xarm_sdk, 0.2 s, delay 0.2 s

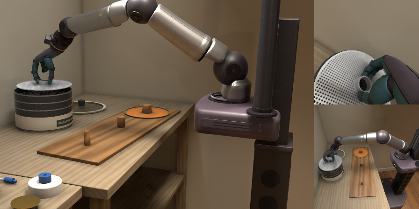R 780 -6 1040, -1 -1 -100, 100 -5 -1, 31, tips 15 22 124, 24 67 125, 6 68 125, -10 43 56, -22 41 51. Base. Camera -122 1390 1344, 29 -93 -24, -95 -31 2
arm.set_servo_cartesian([780.5, -5.5, 1040.1, -179.7, 0.3, 87.3])
arm.set_gripper_position(273)
arm.move_thumb(15.3, 21.6, 124.1)
arm.move_index(23.8, 67.3, 125.1)
arm.move_middle(6.3, 67.7, 125.1)
arm.move_ring(-9.9, 42.9, 55.6)
arm.move_little(-21.7, 41.4, 51.0)
base.move(0.0, 0.0, 0.0)

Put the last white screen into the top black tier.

arm.set_servo_cartesian([786.8, -4.5, 1035.4, -180.0, 0.2, 87.3])
arm.set_gripper_position(142)
arm.move_thumb(17.1, 43.0, 118.6)
arm.move_index(22.3, 57.3, 122.6)
arm.move_middle(6.0, 57.1, 121.6)
arm.move_ring(-10.0, 43.2, 55.4)
arm.move_little(-21.3, 41.4, 50.9)
base.move(-0.2, 0.0, 0.0)
